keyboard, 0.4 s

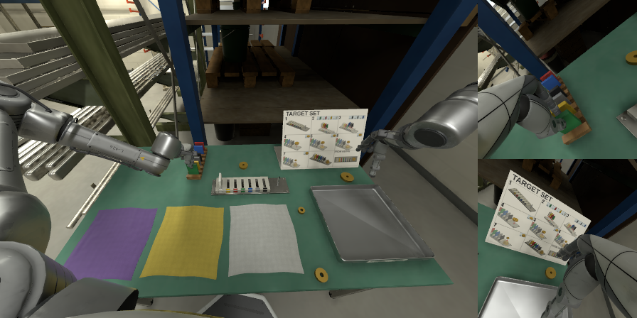R 433 382 387, 0 100 0, 31 0 95, 104, tips 9 -10 133, 25 112 135, 7 113 135, -11 113 131. L -225 544 522, 0 100 0, -1 0 -100, 0, tips 17 -41 134, 17 -61 135, 7 -48 69, -11 -46 61. Base. Head 10 44. Camera 635, 0 70 72, 100 0 0

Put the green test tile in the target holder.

L> r9
